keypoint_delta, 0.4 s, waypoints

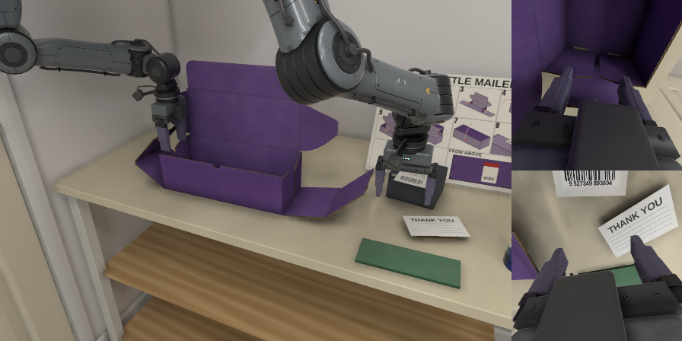R 320 481 764, 7 100 7, 90 -3 -43, 94. L -247 450 1026, 0 100 1, -42 1 -91, 68. Base. Camera 567, -2 47 88, 100 3 0

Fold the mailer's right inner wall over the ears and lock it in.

R503510500491498498492504500 L500508499496499494500501502 B500500500
